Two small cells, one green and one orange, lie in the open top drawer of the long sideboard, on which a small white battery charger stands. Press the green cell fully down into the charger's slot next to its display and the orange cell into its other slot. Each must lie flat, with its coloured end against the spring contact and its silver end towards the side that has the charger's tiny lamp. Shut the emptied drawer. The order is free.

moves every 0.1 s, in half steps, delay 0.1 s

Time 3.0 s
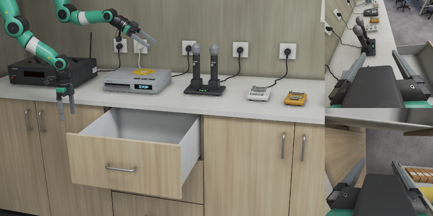C520 R385675715500600500468500405080e342571717 L484606769580554473468500405080e377570805

hold
R500494500e500494500 L500494500
R500480500e500480500 L500480500e500480500
R500462500e498464500 L500462500e500462500
R500450500e498452500 L500450500e500452500
R500448500e502446500 L500450500e500446500
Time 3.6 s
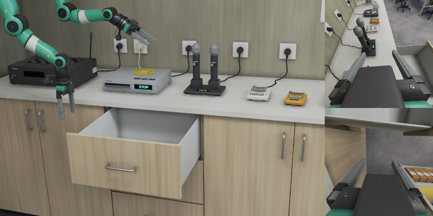C520 R385671715500600500468500405080e342566717 L484602769580554473468500405080e377565805

R500460500e504456499 L500462500e500458500
hold
L500492500
hold
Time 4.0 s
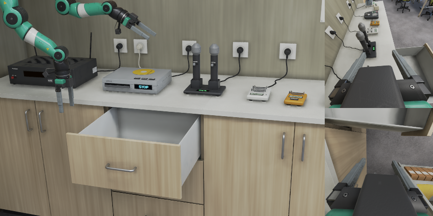C520 R386665715500600500468500405080e342561717 L484597769580554473468500405080e377560805

hold
hold
hold
B503498501
B508493502
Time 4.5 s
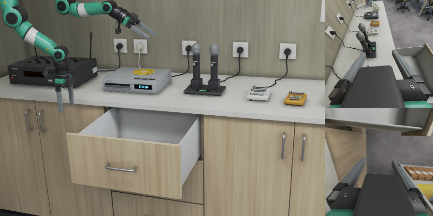C520 R385665715500600500468500405080e342561717 L484596769580554473468500405080e377560805

B515487503
B523482505
B530477507
B536472509
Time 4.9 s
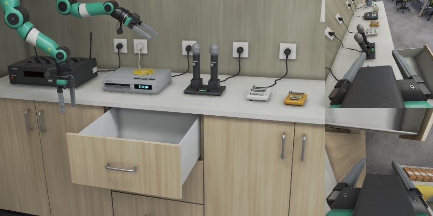C520 R391665708500600500469500405080e349561708 L488596763580554474469500405080e382560796

B541467510
B546463510
B550460511
B553457512
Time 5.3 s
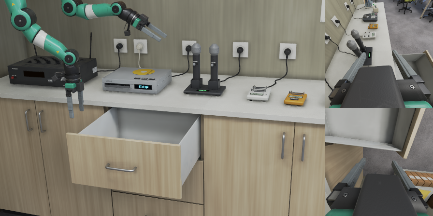C520 R405665690500600500471500404080e363561688 L501596748581554476471500404080e394560777

B555456513
B557455514
B558454514
B557454513
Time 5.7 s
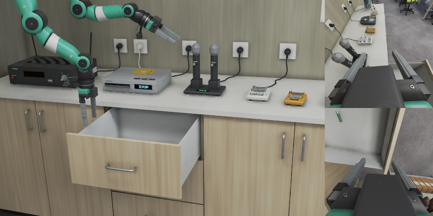C520 R424665668500600500475500403080e383561664 L517596730582554479475500403080e410560754

B556456513
B553458512
B550461512
B546463511
